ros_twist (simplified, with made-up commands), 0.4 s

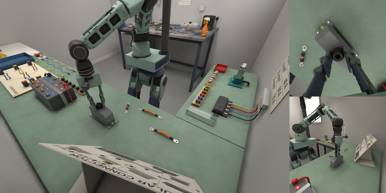R 535 111 962, -1 0 -100, 90 -44 -1, 31. Base. Camera 779 624 1406, -60 -50 -62, -61 79 -4

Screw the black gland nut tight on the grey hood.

twist: {linear: {x: 0.000, y: 0.000, z: -0.001}, angular: {x: -0.01, y: 0.01, z: -1.55}}
gripper: {position: 0.023}
cmd_vel: {linear: {x: 0.000, y: 0.000}, angular: {z: 0.000}}
